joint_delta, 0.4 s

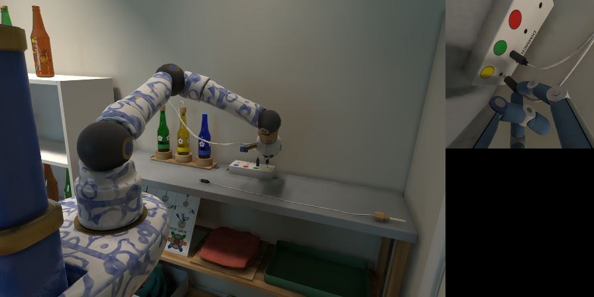R joints -12 66 -69 100 119 75 -103, 647 -223 86, 74 15 -66, 66 3 75, 14, tips 0 28 102, 8 -1 143, -8 0 143. Torso joints 463. Base. Camera -408 -462 424, 89 36 -28, 38 -92 2

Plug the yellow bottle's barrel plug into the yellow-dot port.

R506507507494506497496497t500500499i486500493m514498492 B500500500
